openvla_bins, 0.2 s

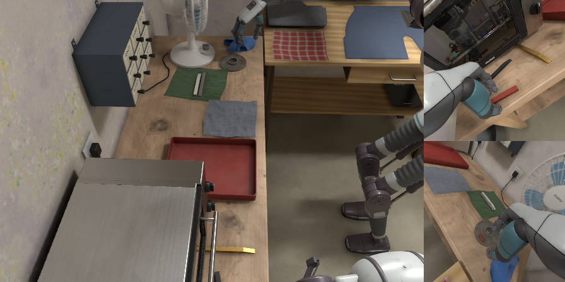R 162 -453 1654, 4 67 74, -92 31 -23, 47, tips 21 24 153, 30 92 155, 6 92 155. L 114 448 960, 5 68 73, 99 9 -14, 35, tips 21 -30 154, 30 -86 155, 6 -86 154. Base. Camera 1855, -4 -67 -74

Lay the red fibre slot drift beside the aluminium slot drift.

128 128 128 128 128 128 100 128 128 128 128 128 128 128 128 128 128 128 128 128 128 128 55 128 123 128 128 132 128 128 132 128 128 128 128
